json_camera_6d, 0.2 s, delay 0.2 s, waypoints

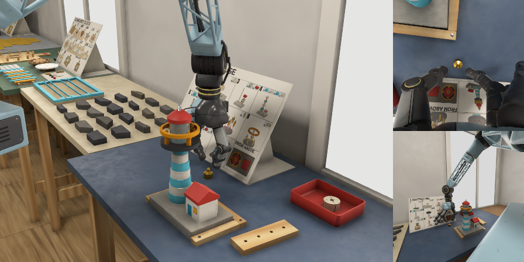R 32 72 1203, -1 93 37, -61 -30 73, 39, tips 0 -36 175, 30 123 158, 0 26 176, -30 122 158. Camera 576, 0 -93 -37
{"arm": {"position": [0.032, 0.072, 1.203], "rotation": [-0.792, 0.221, -0.569, -0.610, -0.297, 0.734], "gripper": 0.039, "thumb": [0.000, -0.036, 0.175], "index": [0.030, 0.123, 0.158], "middle": [0.000, 0.026, 0.176], "ring": [-0.030, 0.122, 0.158]}}

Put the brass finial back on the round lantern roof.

{"arm": {"position": [0.033, 0.092, 1.211], "rotation": [-0.795, 0.221, -0.566, -0.607, -0.298, 0.736], "gripper": 0.042, "thumb": [0.000, -0.034, 0.176], "index": [0.030, 0.125, 0.157], "middle": [0.000, 0.032, 0.178], "ring": [-0.030, 0.125, 0.157]}}
